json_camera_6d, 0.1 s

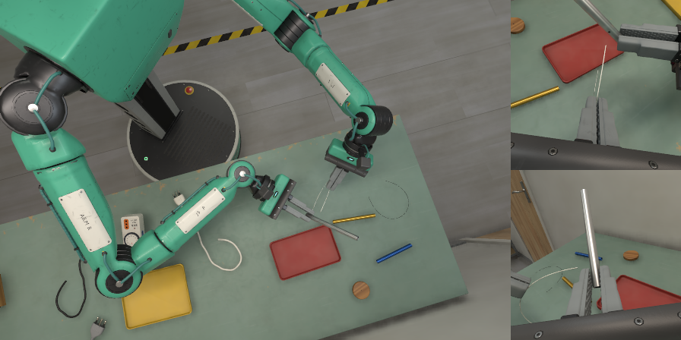R 138 119 844, 85 51 11, -50 85 -16, 11. L 209 40 867, -31 75 59, -91 -42 5, 1. Camera 1824, 0 -18 -98
{"right": {"position": [0.138, 0.119, 0.844], "rotation": [0.173, -0.079, -0.982, -0.497, 0.854, -0.157], "gripper": 0.011}, "left": {"position": [0.209, 0.040, 0.867], "rotation": [-0.284, 0.516, -0.808, -0.907, -0.418, 0.052], "gripper": 0.001}}

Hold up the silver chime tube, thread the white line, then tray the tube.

{"right": {"position": [0.138, 0.119, 0.844], "rotation": [0.174, -0.079, -0.982, -0.497, 0.854, -0.157], "gripper": 0.000}, "left": {"position": [0.207, 0.047, 0.863], "rotation": [-0.292, 0.503, -0.813, -0.897, -0.439, 0.051], "gripper": 0.005}}
